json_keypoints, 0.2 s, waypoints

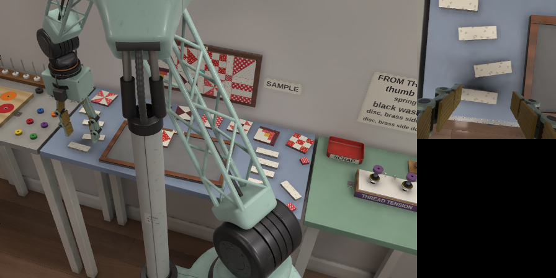R 371 650 68, 1 -1 -100, -1 -100 1, 88. Base. Camera -488 -31 972, 72 20 -67, 30 -95 3
{"arm": {"points": [369.8, 651.8, 187.9, 371.8, 704.1, 67.1, 370.6, 595.8, 68.7]}, "base": [0.0, 0.0, 0.000]}

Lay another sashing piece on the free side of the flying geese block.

{"arm": {"points": [364.2, 661.4, 178.3, 365.1, 715.9, 58.4, 364.1, 607.6, 58.1]}}
